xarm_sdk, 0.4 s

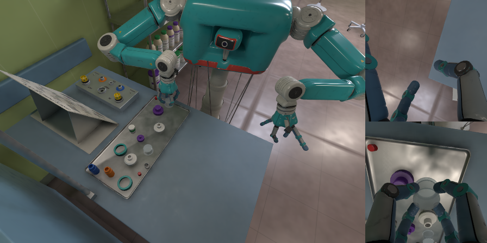R 301 -225 956, 0 1 -100, 82 57 1, 34, tips 0 -23 123, 24 0 123, 0 24 124, -24 0 123. L 419 273 993, 27 28 -92, 66 -75 -4, 36, tips 0 25 124, 96 0 108, 0 -24 123, -96 0 108. Base. Camera 862 -54 1578, -58 -10 -81, -22 98 3
right.set_servo_cartesian([301.2, -225.5, 956.5, 179.6, -0.4, 124.9])
right.set_gripper_position(227)
right.move_thumb(0.0, -22.7, 123.3)
right.move_index(23.7, 0.0, 122.5)
right.move_middle(0.0, 24.3, 123.7)
right.move_ring(-23.7, 0.0, 123.0)
left.set_servo_cartesian([419.4, 272.8, 992.7, -177.8, -22.9, 40.4])
left.set_gripper_position(240)
left.move_thumb(0.0, 24.9, 123.6)
left.move_index(96.5, 0.0, 108.3)
left.move_middle(0.0, -24.1, 123.4)
left.move_ring(-96.3, 0.0, 108.4)
base.move(0.0, 0.0, 0.0)

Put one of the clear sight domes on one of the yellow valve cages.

right.set_servo_cartesian([331.4, -314.4, 972.2, 179.7, -0.5, 110.8])
right.set_gripper_position(128)
right.move_thumb(0.0, -8.8, 117.7)
right.move_index(7.9, 0.0, 115.5)
right.move_middle(0.0, 4.2, 115.1)
right.move_ring(-6.8, 0.0, 115.7)
left.set_servo_cartesian([419.1, 272.6, 992.9, -177.8, -22.9, 40.4])
left.set_gripper_position(244)
left.move_index(96.0, 0.0, 108.6)
left.move_middle(0.0, -24.9, 123.5)
base.move(0.2, 0.0, 0.0)
